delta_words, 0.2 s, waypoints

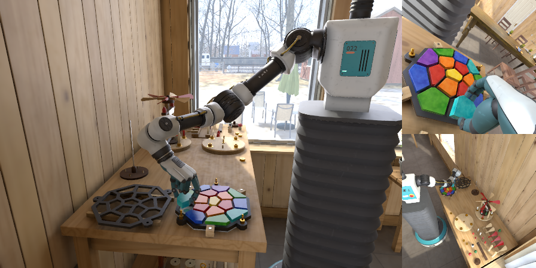R -54 427 726, 0 100 0, 94 0 -34, 40, tips 15 18 125, 23 73 125, 6 73 125, -10 43 56, -22 42 51. Base. Camera 489, 0 29 96, 100 0 0

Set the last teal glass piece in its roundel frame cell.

R right 3 down 3 near 2 ccw 3 close 14t501516497i499493499m499493498r500500500l501499501 B501500500
